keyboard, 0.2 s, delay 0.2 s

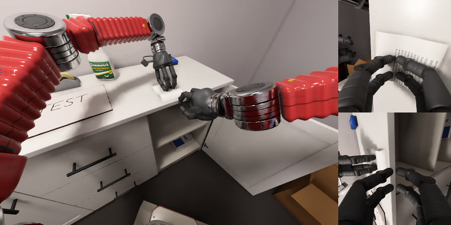R 64 274 329, -39 57 72, 28 82 -50, 4, tips 18 -10 146, 18 10 147, -18 10 146, -18 -10 147. L -2 279 456, 26 88 -39, -49 47 73, 4, tips 18 10 146, 18 -10 147, -18 -10 147, -18 10 146. Head 16 44. Camera 1118, 0 70 72, 100 0 0

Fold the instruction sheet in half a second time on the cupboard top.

L> r5 z4
